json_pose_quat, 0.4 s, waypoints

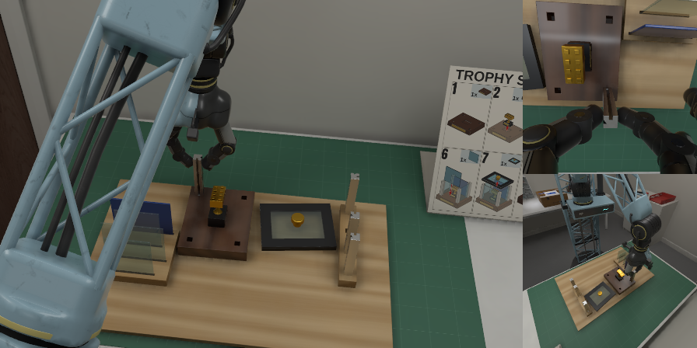R 751 55 136, -2 5 -100, -17 98 5, 14, tips 0 -19 175, 30 94 176, 0 17 178, -30 95 176. Camera -83 -277 963, 70 17 -70, 27 -96 3
{"arm": {"position": [0.751, 0.055, 0.136], "rotation": [0.006, 0.085, -0.996, -0.026], "gripper": 0.014, "thumb": [0.000, -0.019, 0.175], "index": [0.030, 0.094, 0.176], "middle": [0.000, 0.017, 0.178], "ring": [-0.030, 0.095, 0.176]}}

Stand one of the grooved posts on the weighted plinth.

{"arm": {"position": [0.749, 0.045, 0.174], "rotation": [0.003, 0.084, -0.996, -0.026], "gripper": 0.030, "thumb": [0.000, -0.028, 0.175], "index": [0.030, 0.118, 0.163], "middle": [0.000, 0.025, 0.177], "ring": [-0.030, 0.113, 0.166]}}
